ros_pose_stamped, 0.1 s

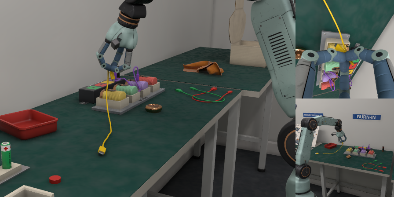R 562 -113 141, 37 -7 -93, 90 -23 38, 0, tips 0 -5 132, 8 4 134, -8 4 134. Base. Camera -41 950 381, 40 -88 -26, -91 -42 3
pose: {position: {x: 0.5620, y: -0.1134, z: 0.1415}, orientation: {x: 0.773, y: 0.604, z: 0.128, w: 0.143}}
gripper: {position: 0.0000}
thumb: {thumb_x: 0.0000, thumb_y: -0.0053, thumb_z: 0.1322}
index: {index_x: 0.0077, index_y: 0.0037, index_z: 0.1337}
middle: {middle_x: -0.0078, middle_y: 0.0035, middle_z: 0.1337}
base: {forward: 0.0000, left: 0.0000, turn_left: 0.000}

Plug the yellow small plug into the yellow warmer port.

pose: {position: {x: 0.5703, y: -0.1333, z: 0.1432}, orientation: {x: 0.729, y: 0.635, z: 0.177, w: 0.183}}
gripper: {position: 0.0245}
thumb: {thumb_x: 0.0000, thumb_y: 0.0147, thumb_z: 0.1132}
index: {index_x: -0.0203, index_y: -0.0113, index_z: 0.1016}
middle: {middle_x: 0.0202, middle_y: -0.0115, middle_z: 0.1016}
base: {forward: -0.0002, left: 0.0000, turn_left: 0.000}
